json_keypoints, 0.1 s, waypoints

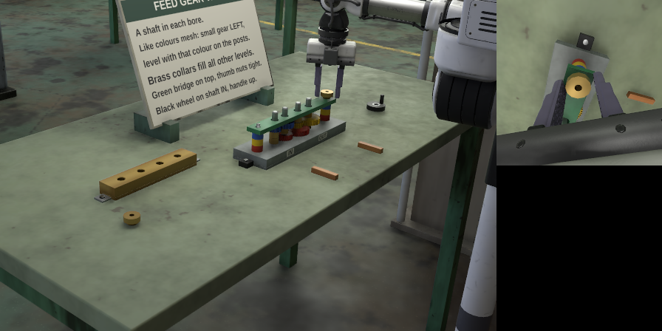R 682 -273 915, 0 1 -100, -86 -52 0, 37. Base. Camera -138 1041 1411, 57 -71 -41, -77 -64 4
{"arm": {"points": [682.4, -273.7, 1034.8, 706.7, -258.4, 914.9, 658.3, -287.5, 914.7]}, "base": [0.0, 0.0, 0.000]}

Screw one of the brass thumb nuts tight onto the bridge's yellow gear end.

{"arm": {"points": [682.1, -273.2, 1034.4, 690.7, -267.4, 914.4, 673.6, -277.6, 914.4]}, "base": [0.1, 0.7, 0.000]}
